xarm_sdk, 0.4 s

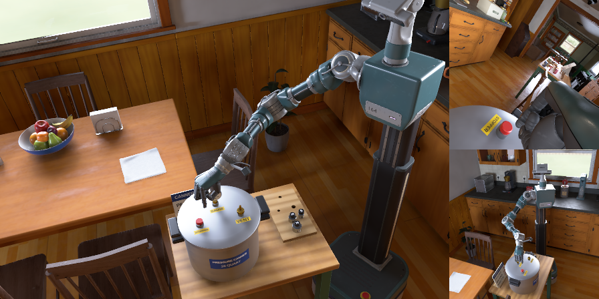R 682 -288 1022, 35 3 -94, 92 -19 34, 0, tips 21 44 80, 18 47 124, 6 44 75, -10 40 66, -23 39 60. Base. Camera 1223 570 2089, -47 -62 -63, -75 66 -9
arm.set_servo_cartesian([682.5, -288.0, 1022.4, 160.2, -5.6, 80.3])
arm.set_gripper_position(0)
arm.move_thumb(21.0, 43.8, 80.3)
arm.move_index(17.6, 47.5, 124.5)
arm.move_middle(6.0, 43.9, 74.6)
arm.move_ring(-10.2, 40.4, 66.2)
arm.move_little(-22.5, 38.7, 60.1)
base.move(0.0, 0.0, 0.0)

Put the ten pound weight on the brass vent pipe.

arm.set_servo_cartesian([682.2, -288.1, 1022.3, 160.2, -5.6, 80.3])
arm.set_gripper_position(491)
arm.move_thumb(15.5, -7.1, 124.5)
arm.move_index(15.5, 104.4, 123.9)
arm.move_middle(6.0, 43.9, 74.5)
arm.move_ring(-10.3, 40.3, 66.7)
arm.move_little(-21.8, 37.9, 60.6)
